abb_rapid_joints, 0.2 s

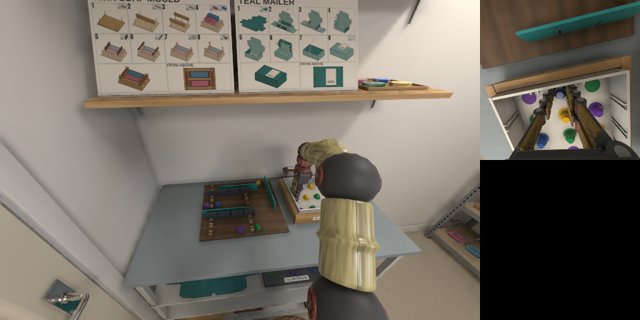R joints 31 16 23 78 1 62 80, 568 -321 49, 0 1 -100, 93 -37 -1, 26. Torso joints 35. Base. Camera 62 160 707, 79 -26 -56, -31 -95 0
MoveAbsJ [31.1,16.4,23.3,78.1,0.6,62.3,80.2], vmax, fine, tool0;
g_MoveTo 26.1;
Set_torso [35.5];
Set_base [0.0,0.0,0.0];

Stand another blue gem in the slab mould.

MoveAbsJ [31.2,16.6,23.5,78.2,0.6,61.9,80.1], vmax, fine, tool0;
g_MoveTo 18.5;
Set_base [0.2,0.0,0.0];
